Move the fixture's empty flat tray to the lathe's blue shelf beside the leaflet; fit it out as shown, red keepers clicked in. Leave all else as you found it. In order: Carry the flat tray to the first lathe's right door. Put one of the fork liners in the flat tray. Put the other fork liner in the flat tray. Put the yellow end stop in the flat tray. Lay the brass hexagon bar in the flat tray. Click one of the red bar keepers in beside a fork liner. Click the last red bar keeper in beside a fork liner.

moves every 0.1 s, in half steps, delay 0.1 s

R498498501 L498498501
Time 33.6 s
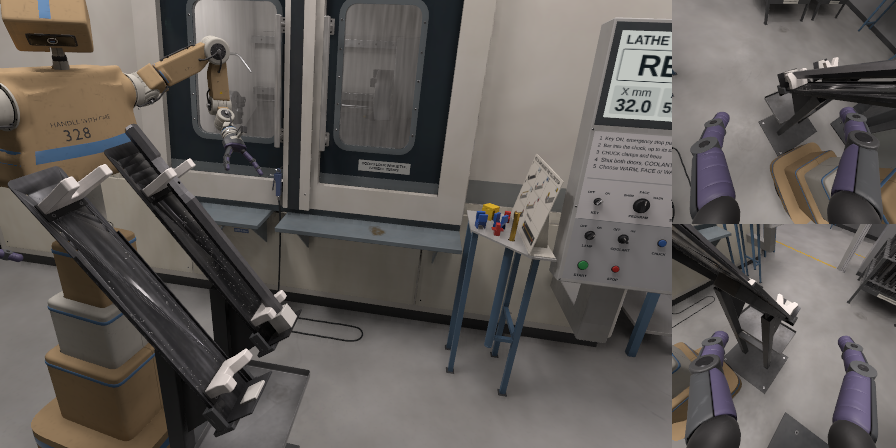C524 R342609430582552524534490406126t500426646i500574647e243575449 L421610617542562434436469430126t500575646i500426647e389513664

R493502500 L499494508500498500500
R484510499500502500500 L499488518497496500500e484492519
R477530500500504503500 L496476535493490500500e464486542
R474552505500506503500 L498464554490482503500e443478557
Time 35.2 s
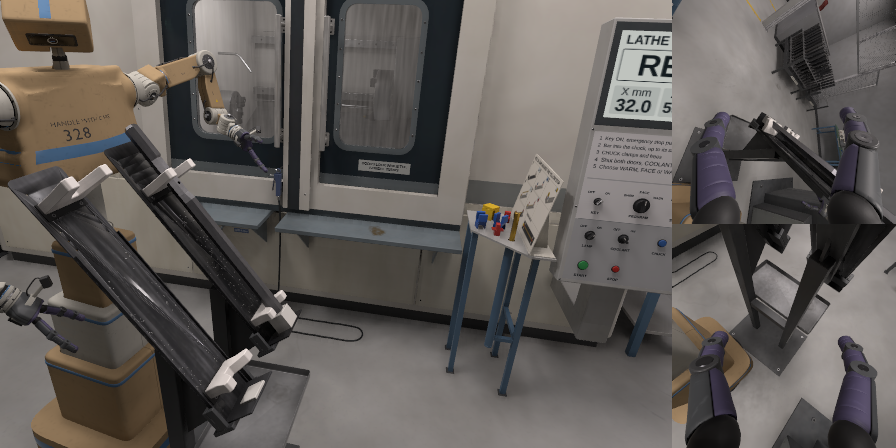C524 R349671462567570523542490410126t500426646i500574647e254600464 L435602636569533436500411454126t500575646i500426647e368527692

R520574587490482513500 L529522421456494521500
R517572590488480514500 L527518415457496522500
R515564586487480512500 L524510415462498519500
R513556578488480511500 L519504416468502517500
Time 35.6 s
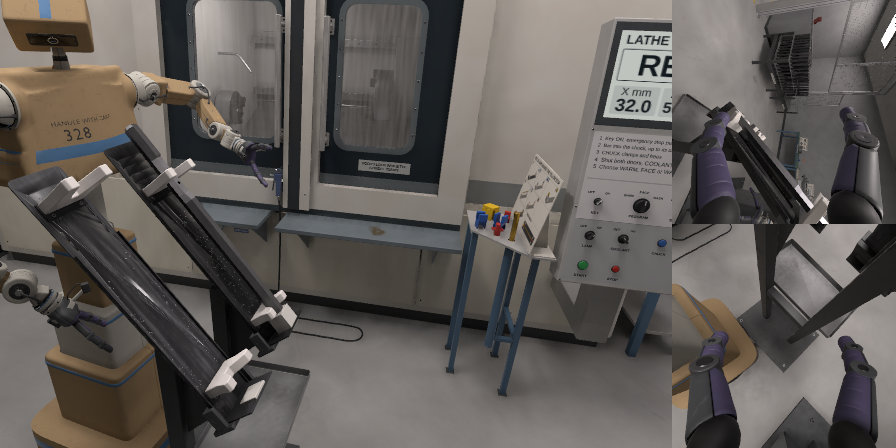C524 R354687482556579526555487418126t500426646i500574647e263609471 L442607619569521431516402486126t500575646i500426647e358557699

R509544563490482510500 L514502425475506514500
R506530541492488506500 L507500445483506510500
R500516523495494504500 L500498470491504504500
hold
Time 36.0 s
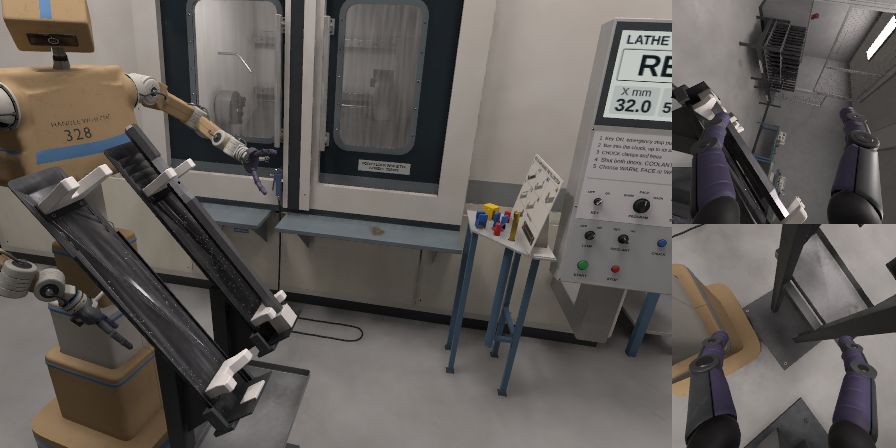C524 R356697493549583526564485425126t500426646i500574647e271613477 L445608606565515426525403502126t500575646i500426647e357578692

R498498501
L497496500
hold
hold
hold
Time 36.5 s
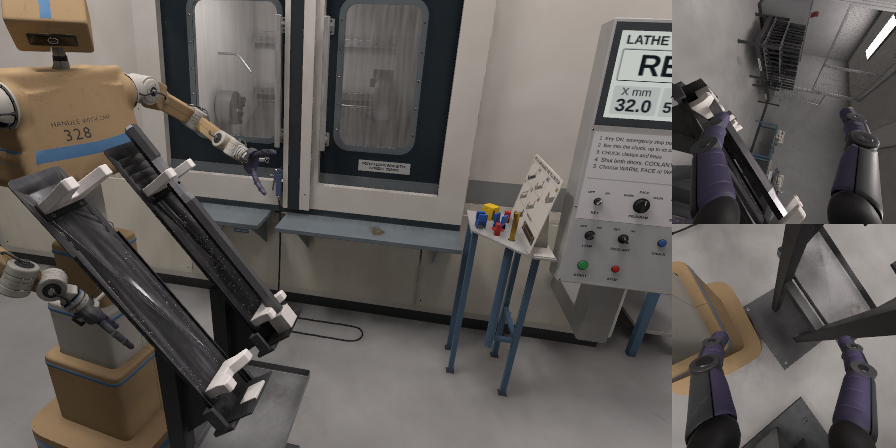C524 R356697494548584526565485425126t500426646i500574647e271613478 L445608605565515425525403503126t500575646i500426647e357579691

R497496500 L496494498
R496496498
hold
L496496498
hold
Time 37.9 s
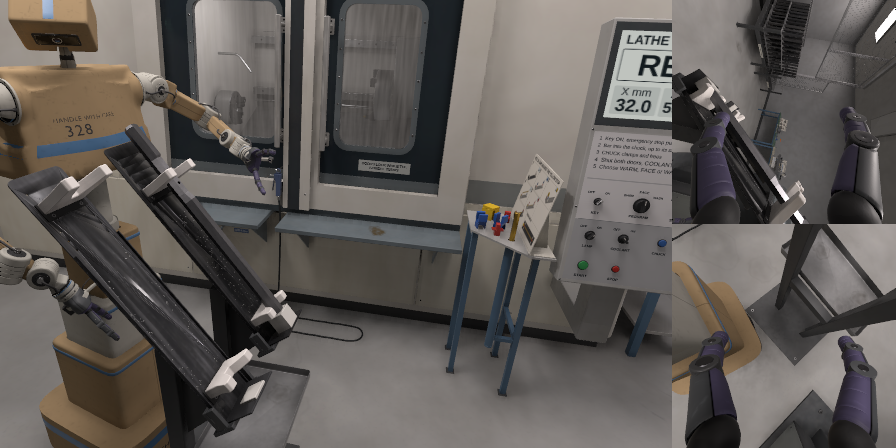C524 R342697505551584519555486418126t500426646i500574647e256613500 L445607604555515418525403499126t500575646i500426647e369579701

B472548441
B472548442
B472547442
B473544445
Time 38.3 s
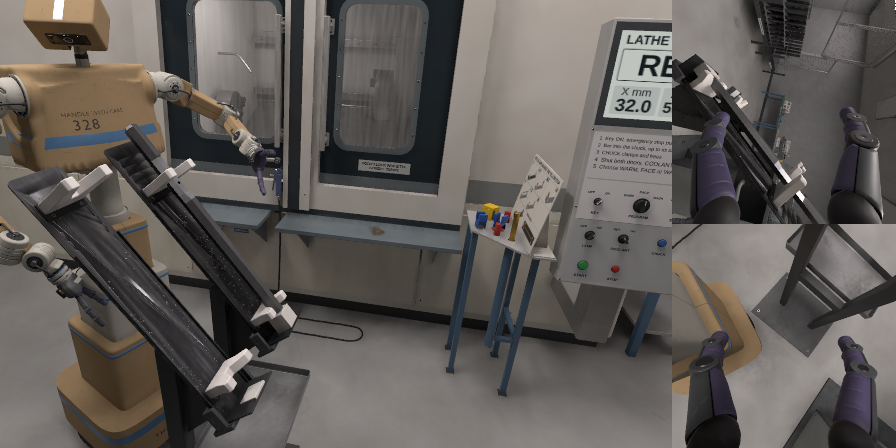C524 R327697522554584510540485410126t500426646i500574647e242613532 L445607602540515410524403495126t500575646i500426647e387579711

B474543447
B477537454
R499498498 B479533459
B483527467
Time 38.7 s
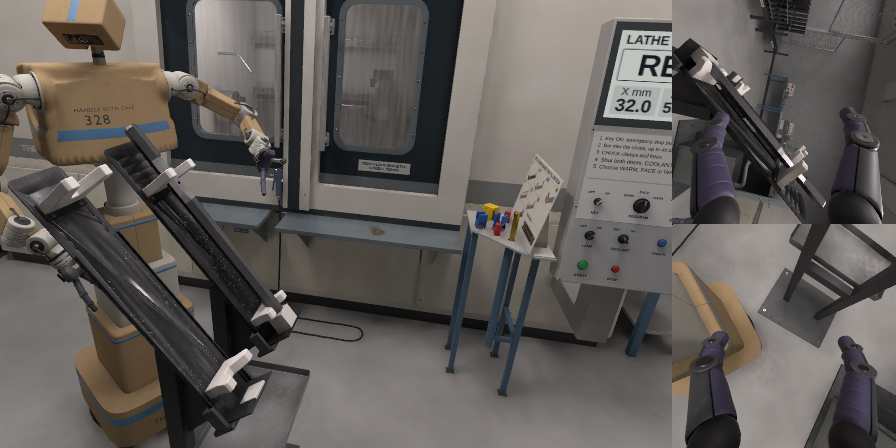C524 R317697540555584502526485404126t500426646i500574647e233613562 L445607601526515404523403492126t500575646i500426647e404579717

B488519476
B493512485
B497506492
B499506492
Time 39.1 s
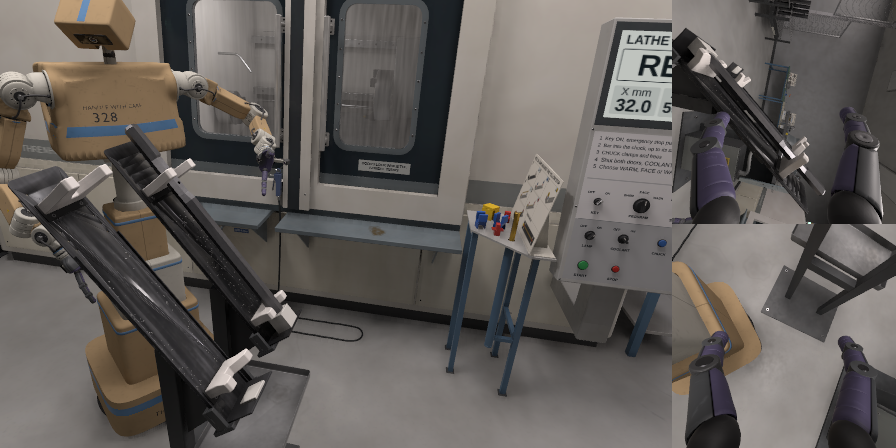C524 R312696549555584498518485403126t500426646i500574647e231613578 L445607601518515403522403490126t500575646i500426647e413579719

B500513484
B501523472
B501531461
B501539450
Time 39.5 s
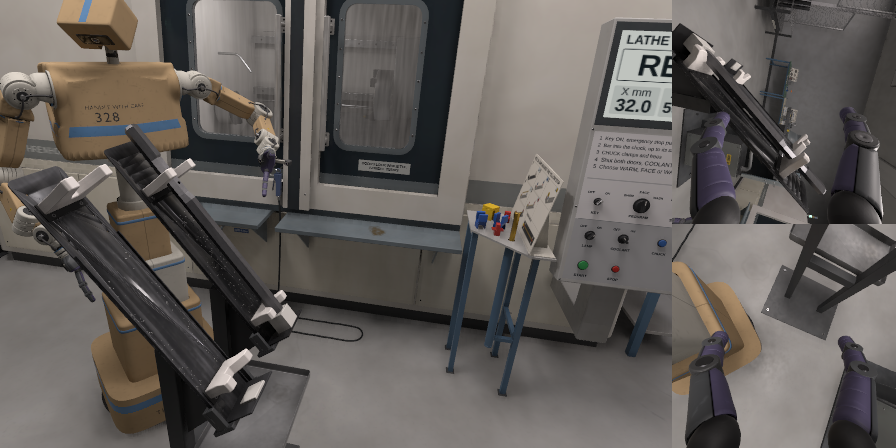C524 R312697552555584495513486402126t500426646i500574647e233613586 L447607596514515402522403488126t500575646i500426647e422579717

L501498504 B502547441
B503554432
B503558427
B503561424
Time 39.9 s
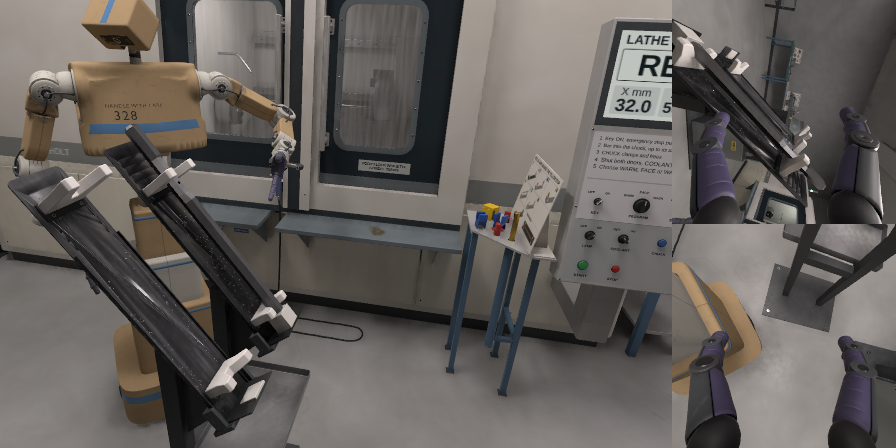C524 R313697564553584486496486401126t500426646i500574647e240613611 L454607585497515401519403485126t500575646i500426647e449579708

B504564420
B504563421
B503563421
B503559425
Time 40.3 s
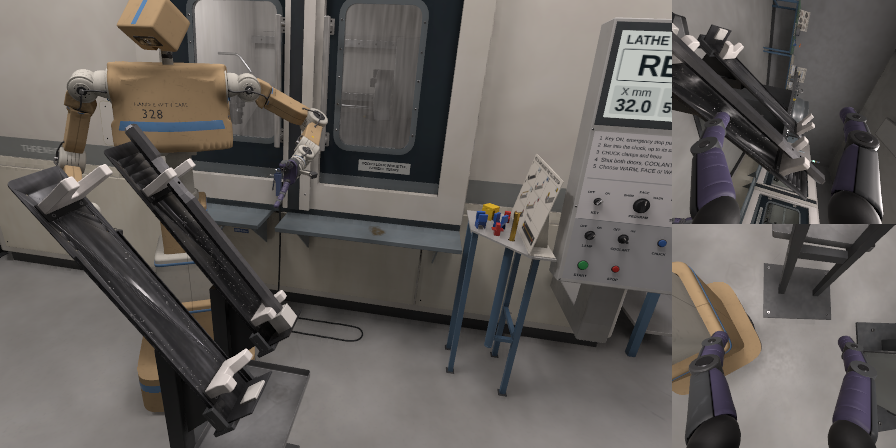C524 R318696580548584474474485405126t500426646i500574647e258613641 L460607568474515405516403481126t500575646i500426647e483579688

B503556430
B502551436
B502544445
B501536455
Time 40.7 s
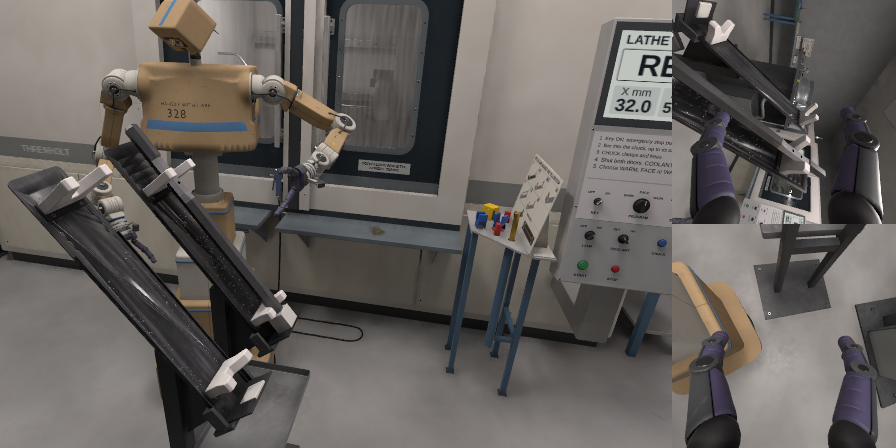C524 R325696592542584465454485412126t500426646i500574647e279613665 L461607551454515412511403478126t500575646i500426647e509579664

B500528466
B500519477
B500510488
B500505496
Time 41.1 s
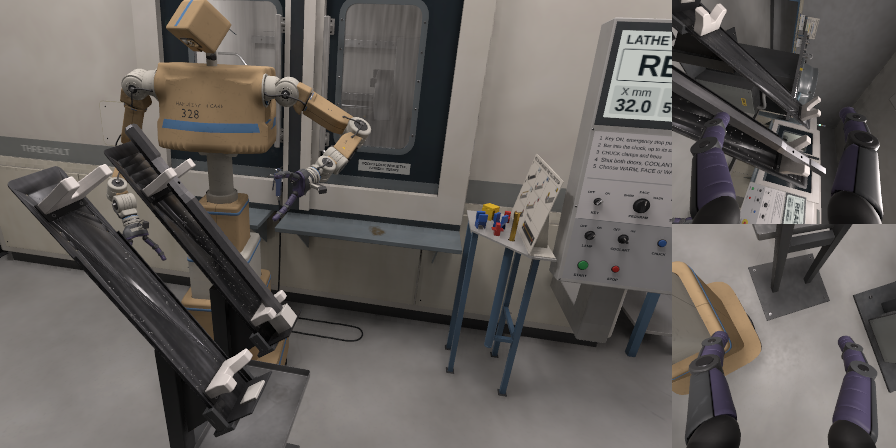C524 R330696598538584460445485418126t500426646i500574647e292613676 L461607542445515418509403477126t500575646i500426647e521579650

B500507497
B500514495
B500521493
B500528490
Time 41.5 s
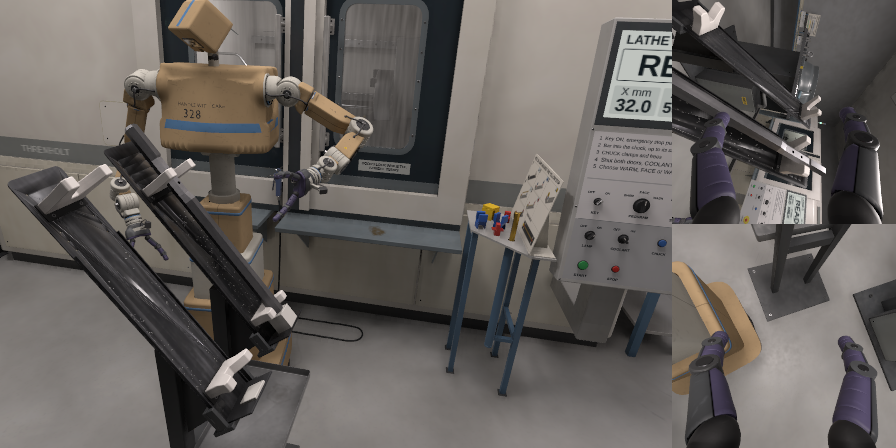C524 R332697599537584460444486418126t500426646i500574647e296613677 L462607541444515418508403477126t500575646i500426647e525579647

B499535487
B499541485
B500547483
B500553481
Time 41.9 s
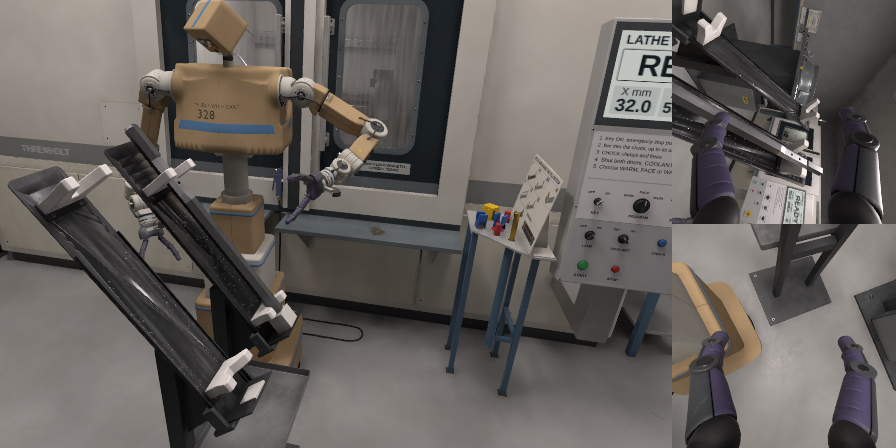C524 R344697600536584458441486421126t500426646i500574647e311613680 L472607538441515420508403476126t500575646i500426647e538579642

B499556480
B499560479
B500563477
B500566476
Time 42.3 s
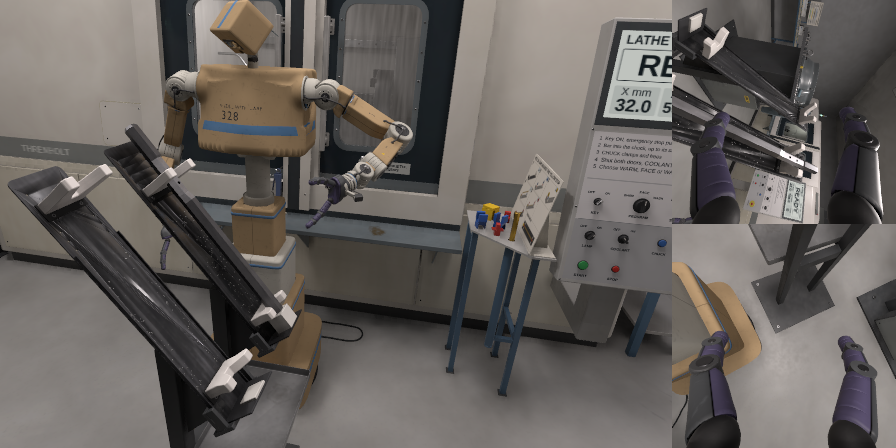C524 R365696601533584456436486424126t500426646i500574647e336613682 L489607531437515424506403476126t500575646i500426647e560579631

B499567476
B499567476
B500568475
B500565476
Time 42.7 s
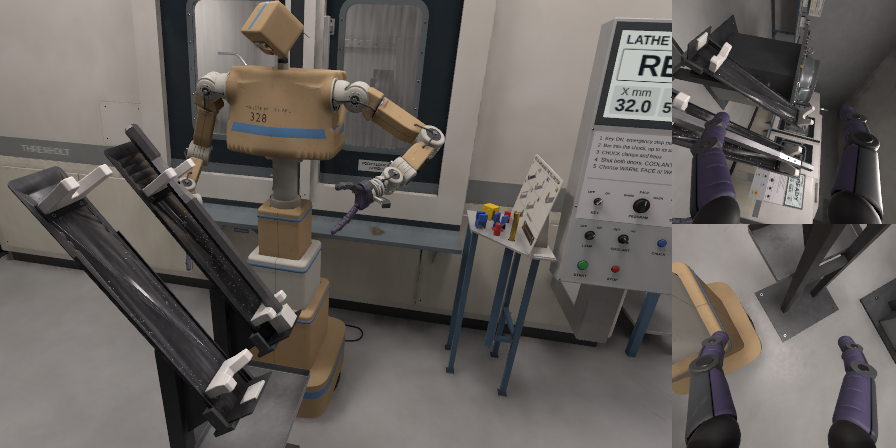C524 R389697601530584454431486429126t500426646i500574647e366613684 L507607522431515429504403476126t500575646i500426647e586579616

B500565477
B500563478
B499558479
B499555480
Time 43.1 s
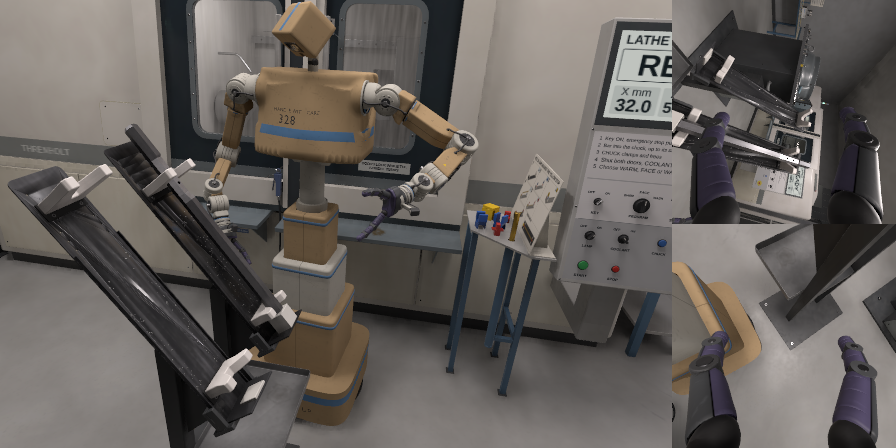C524 R412696598526584452426485434126t500426646i500574647e395613683 L525607512426515434503403475126t500575646i500426647e609579601

B500551481
B500544484
B499538486
B499533488
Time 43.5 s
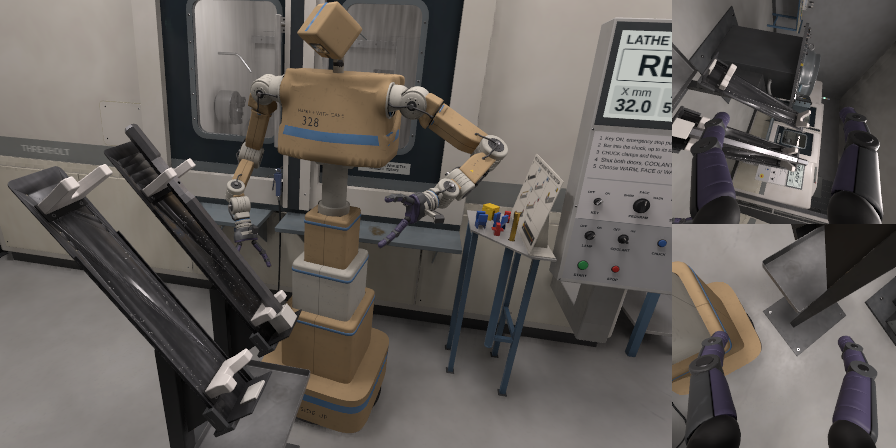C524 R430696596524584451423485438126t500426646i500574647e417613681 L538607503423515438502403475126t500575646i500426647e627579587

B500527490
B500519493
B500513496
B500506498
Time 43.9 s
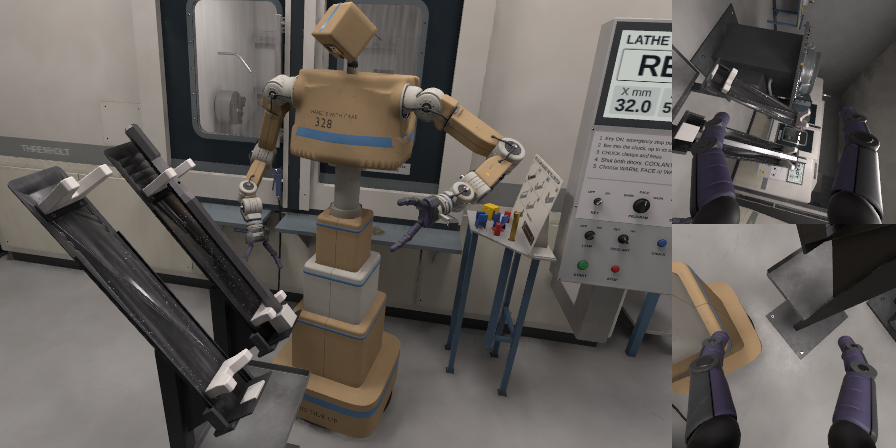C524 R439696594522584450421485441126t500426646i500574647e429613680 L544607498421515440501403475126t500575646i500426647e636579579

B500505495
B501510489
B502519480
B502528472
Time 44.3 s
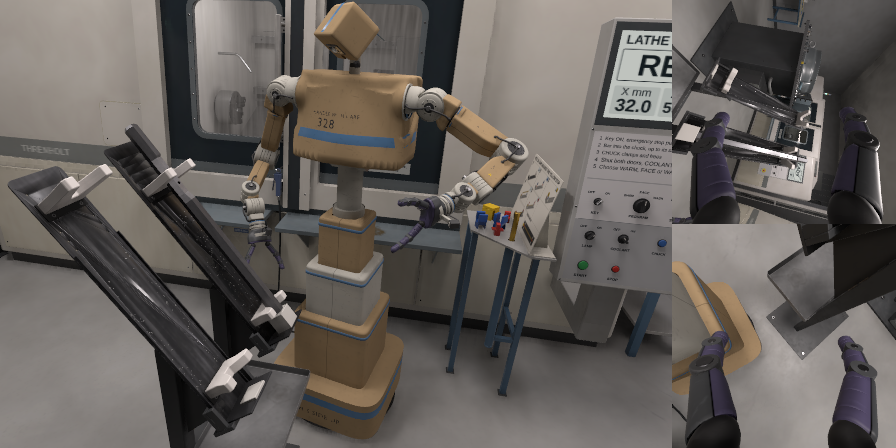C524 R441697594522584449420486442126t500426646i500574647e433613680 L544607497420515442500403475126t500575646i500426647e638579575

B503536463
B505542456
B506548450
B506555444
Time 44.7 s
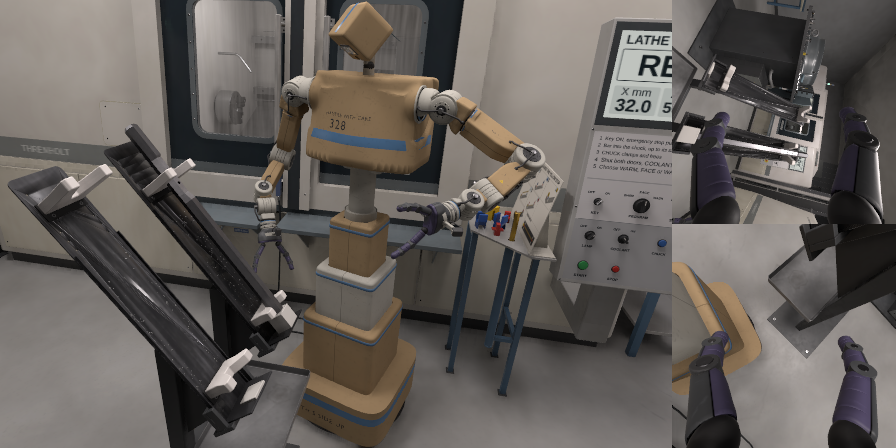C524 R450696595516584448414486451126t500426646i500574647e451613681 L542607487414515451498403475126t500575646i500426647e644579556

B507561438
B508565434
B509566433
B509569430
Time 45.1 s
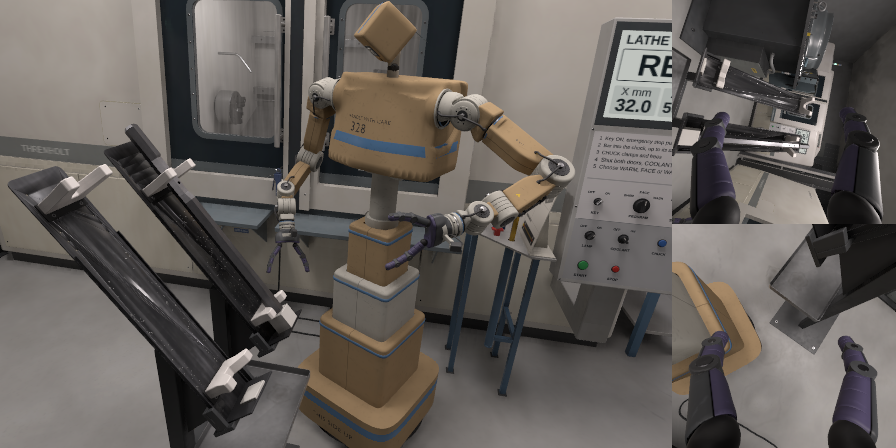C524 R465696594506584446407485467126t500426646i500574647e481613679 L536607471407515466493403476126t500575646i500426647e648579521

B509569430
B509569429
B509568430
B508566433
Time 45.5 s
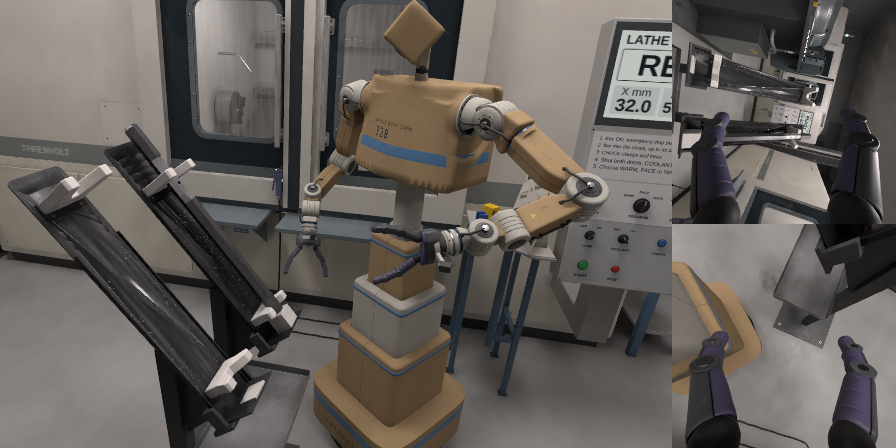C524 R481696590495584445402485487126t500426646i500574647e514613669 L526607455402515487489403478126t500575646i500426647e646579481

B507562437
B507557441
B506551448
B505545454
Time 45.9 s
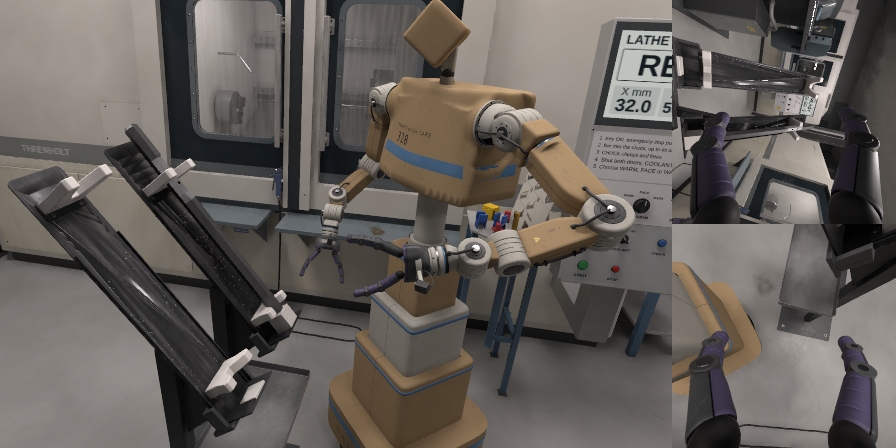C524 R496696583485584448401485506126t500426646i500574647e543613655 L514607441401515505485403480126t500575646i500426647e636579445

B504539460
B504532468
B503524476
B501516484
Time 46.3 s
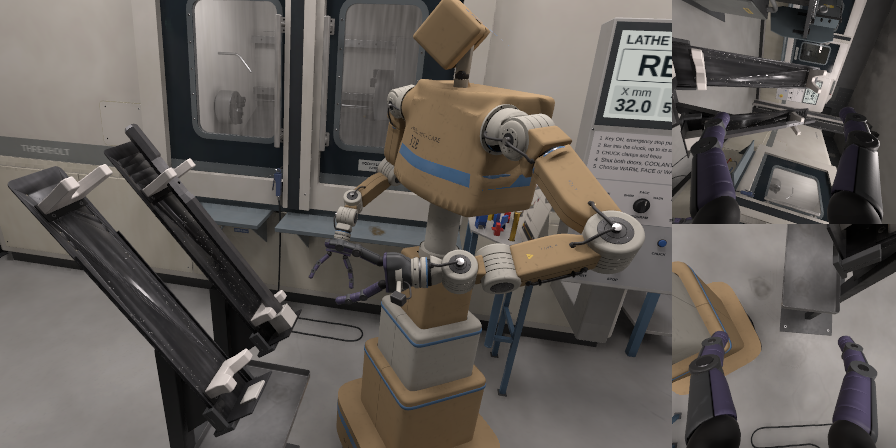C524 R503696577479584450403485517126t500426646i500574647e559613643 L505607435403515517482403483126t500575646i500426647e627579423

B500507493
B501506496
B501512493
B502522488
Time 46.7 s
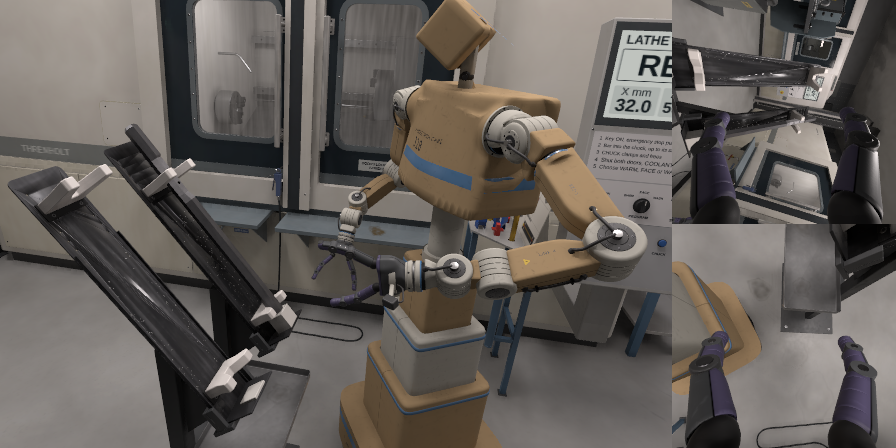C524 R506697576477584450403485521126t500426646i500574647e564613639 L502607434403515520482403483126t500575646i500426647e624579417

B503532482
B504541477
B505548472
B506556468
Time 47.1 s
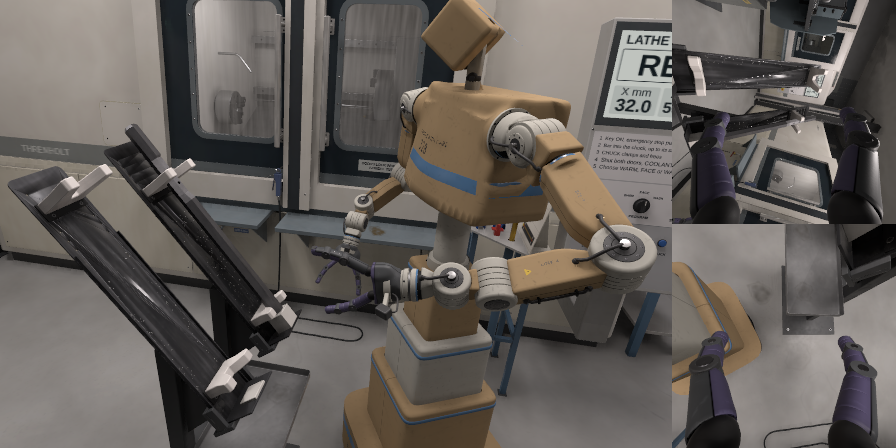C524 R510696567474584451404486525126t500426646i500574647e571613628 L499607425404515525481403484126t500575646i500426647e620579403

B507562465
B507566463
B507567462
B507567462
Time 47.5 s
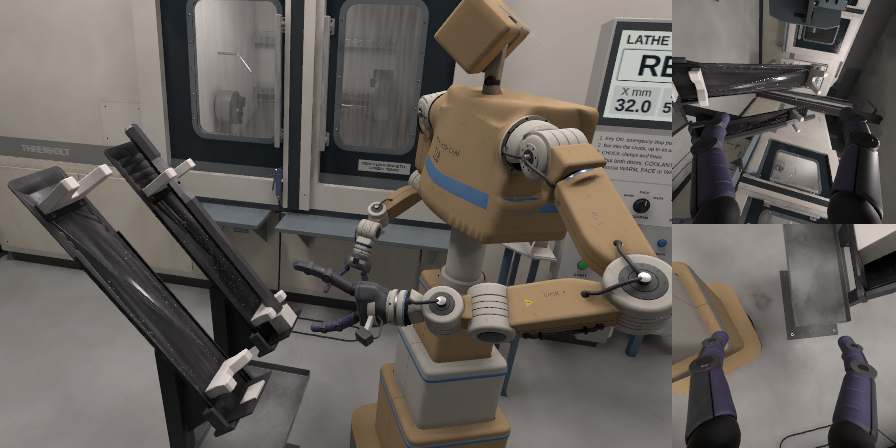C524 R517697550470584454407486535126t500426646i500574647e584613604 L492607410407515535479403486126t500575646i500426647e610579375

B507567462
B507564464
B507559466
B506555468
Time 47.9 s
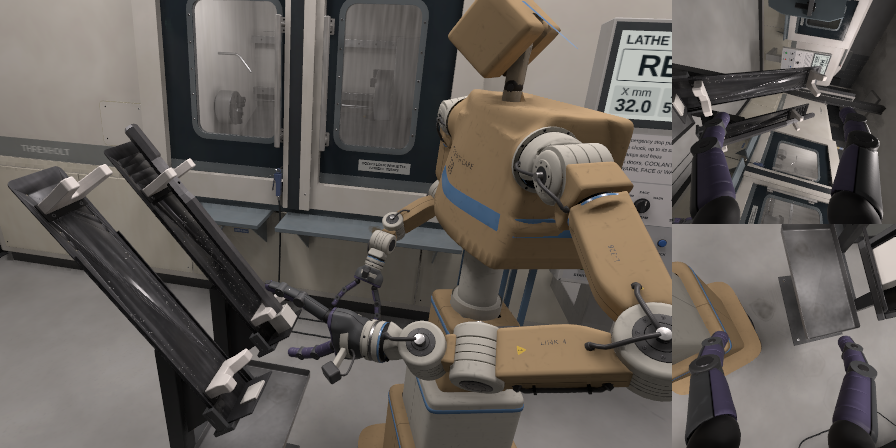C524 R523696530465584458412485545126t500426646i500574647e596613576 L483607393412515545478403488126t500575646i500426647e596579346

B505548473
B504541477
B503532482
B502521488
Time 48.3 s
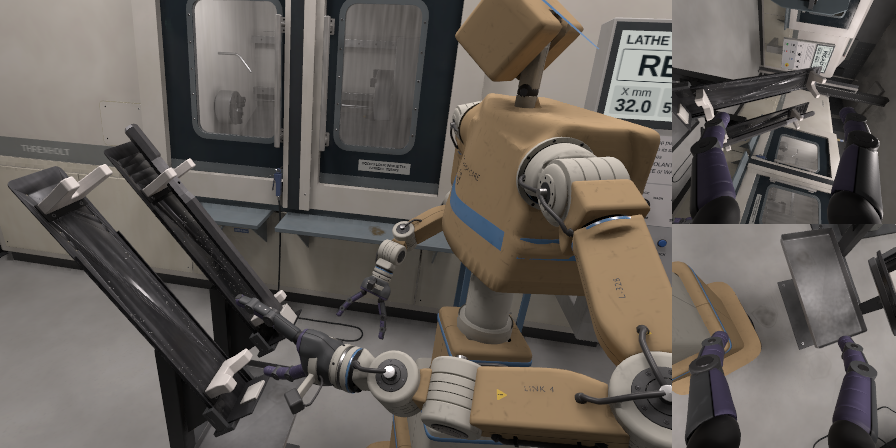C524 R526696515461584461416485552126t500426646i500574647e603613555 L474607382416515552477403490126t500575646i500426647e583579326

B501511494
B500505496
B501508492
B503516484
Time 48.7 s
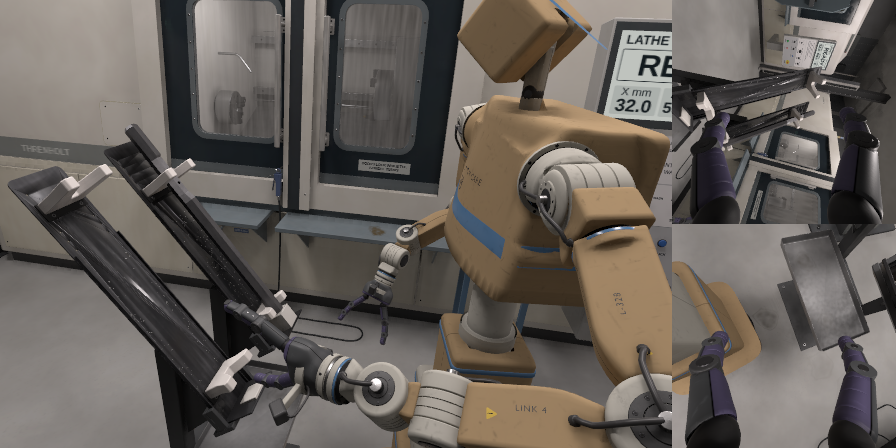C524 R527697511460584462417486554126t500426646i500574647e604613549 L472607380417515554477403491126t500575646i500426647e579579320

B505525475
B506532467
B507539460
B509547452
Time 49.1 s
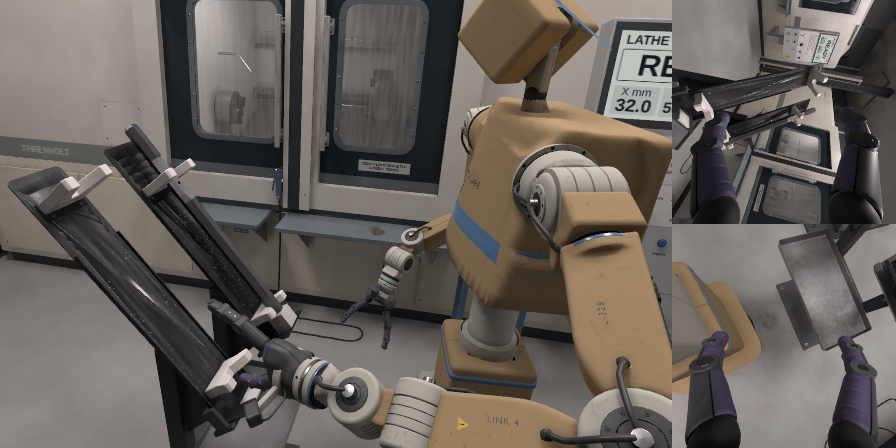C524 R528696506458584465421486560126t500426646i500574647e608613538 L464607378421515560476403493126t500575646i500426647e567579312

B511553446
B512558441
B513563436
B514565434
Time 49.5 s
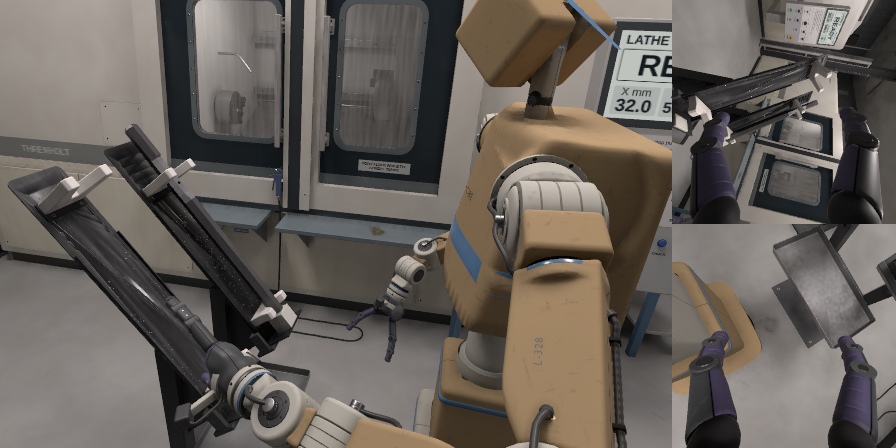C524 R531697494453584472432486572126t500426646i500574647e615613513 L448607379432515571476403497126t500575646i500426647e539579296

B515568431
B515570428
B515570428
B515570428
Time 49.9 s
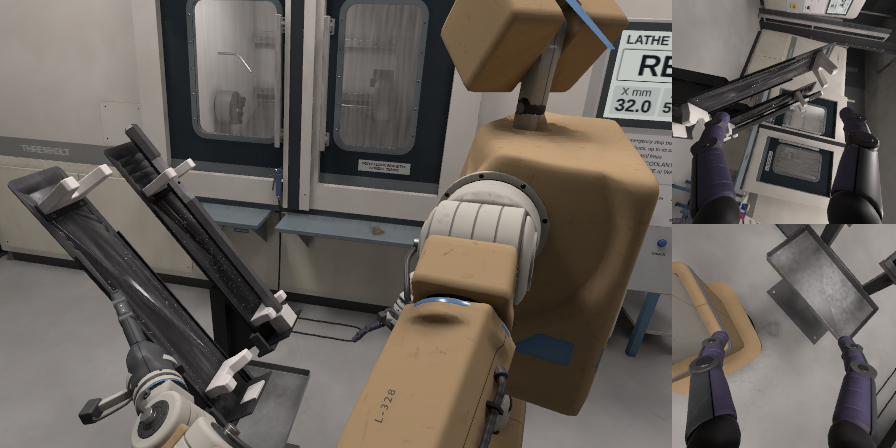C524 R532696478448584482448485584126t500426646i500574647e618613480 L427607382447515584475403501126t500575646i500426647e499579283

B514568431
B514566433
B514563436
B512559440
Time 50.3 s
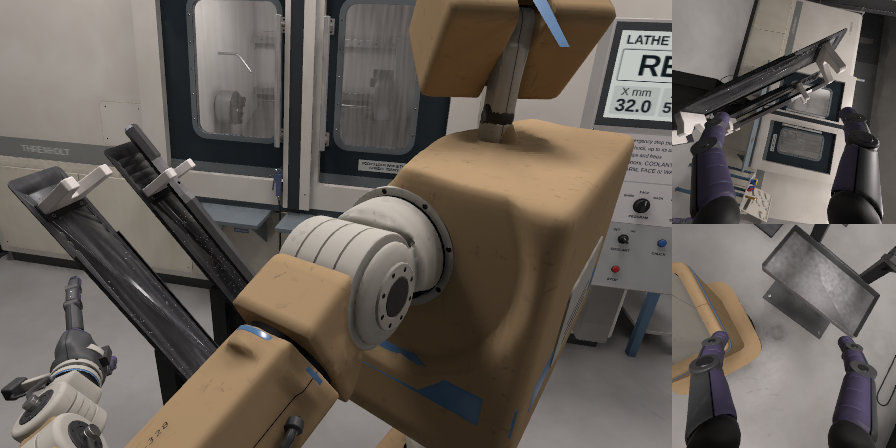C524 R529696462446584493466485593126t500426646i500574647e614613447 L406607389466515593476403506126t500575646i500426647e457579278

B510552447
B510547452
B508540460
B506533467
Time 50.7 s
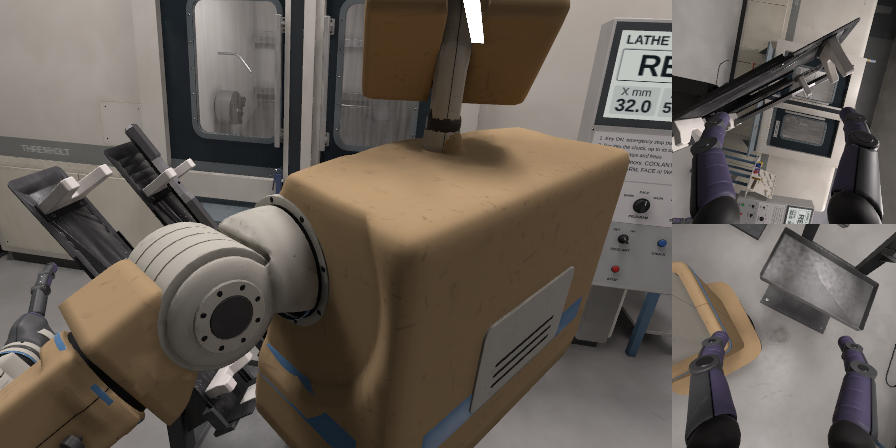C524 R524696450445584502482485597126t500426646i500574647e606613421 L392607398482515597477403510126t500575646i500426647e424579280

B504525475
B503516483
B502508492
hold
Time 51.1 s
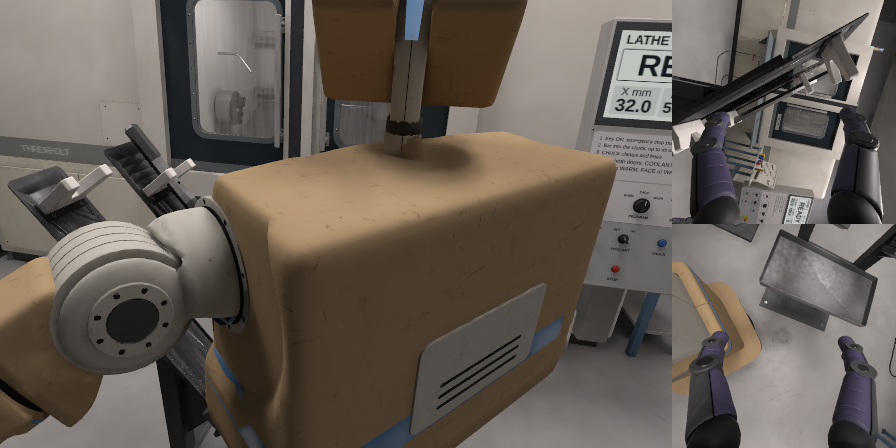C524 R521696445446584507489485598126t500426646i500574647e600613409 L385607404489515598478403512126t500575646i500426647e408579283

hold
hold
hold
hold
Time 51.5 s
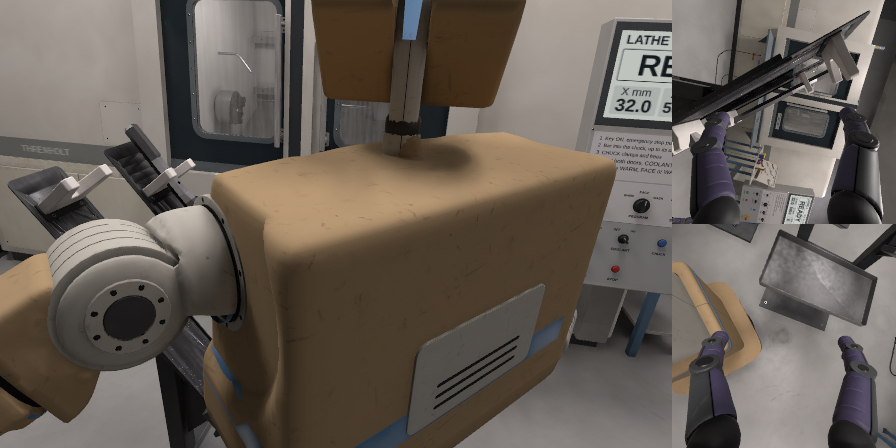C524 R521697445446584507490485598126t500426646i500574647e600613409 L385607404490515598479403512126t500575646i500426647e407579283

hold
hold
hold
R502504499e498508497 L503504500e498506501
R502518499e494524492 L502518499e498520501
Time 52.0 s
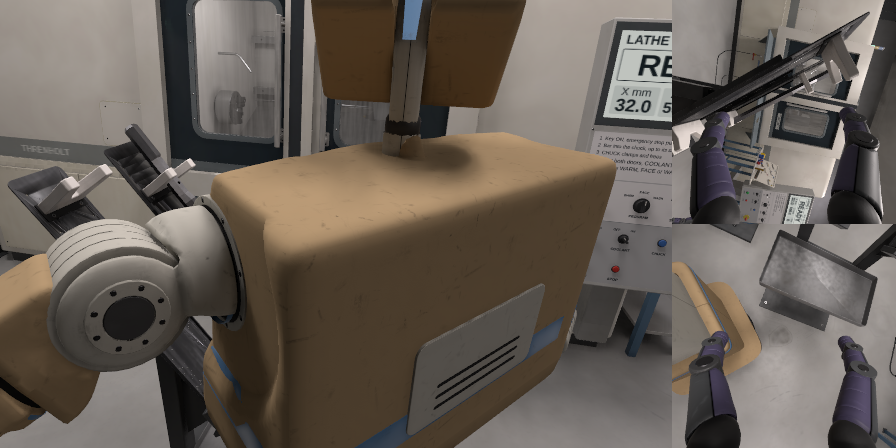C524 R521697445446584507490485598126t500426646i500574647e600613409 L385607404490515598478403512126t500575646i500426647e407579283

R502536499e493540490 L502534499e498534501
R502546499e491546492 L503544498e500544503
R503552500e488548491 L504550499e502548503
R503546500e490544493 L503544500e500544503
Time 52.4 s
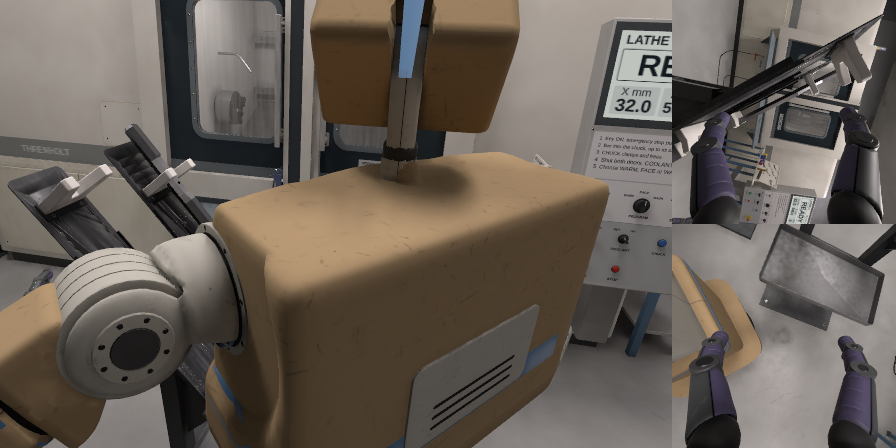C524 R521705444446584507490486598126t500426646i500574647e598621407 L385616404490515598478403512126t500575646i500426647e407585284

R503540500e494544492 L503538500e498540501
R502526499e498542491 L502526499e494532499
R502512499e501530492 Le496518498
hold
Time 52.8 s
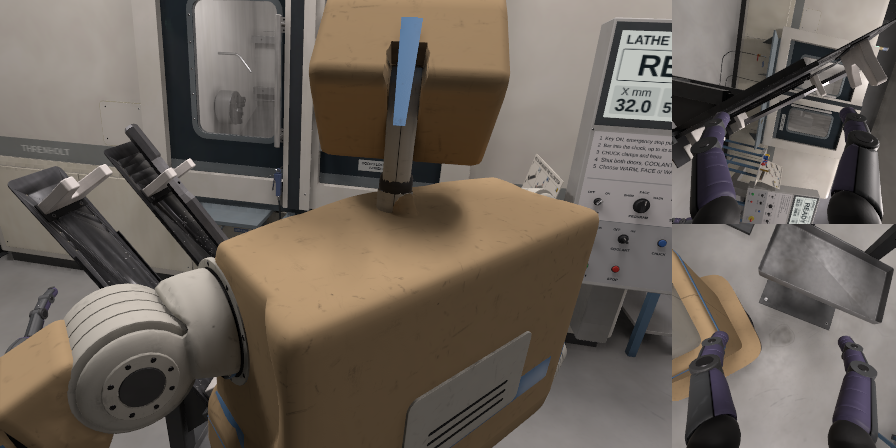C524 R521713445446584507490486598126t500426646i500574647e597630405 L385624404490515598478403512126t500575646i500426647e407594284

hold
hold
hold
R493494500504498499500t500505500i500494500 L502486503497500500500t500495500i500506500
